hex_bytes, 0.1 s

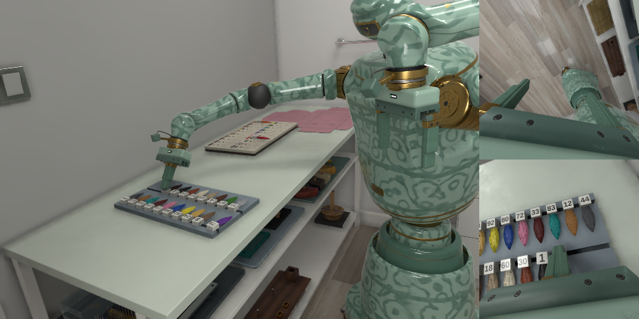R -284 446 1083, -34 81 -48, -82 0 58, 0. L 283 240 645, 3 100 1, -26 0 97, 110. Base. Camera 490, -3 33 94, 100 10 0

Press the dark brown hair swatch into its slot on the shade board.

8248047D3800800800FFF800800800800800800000800800800
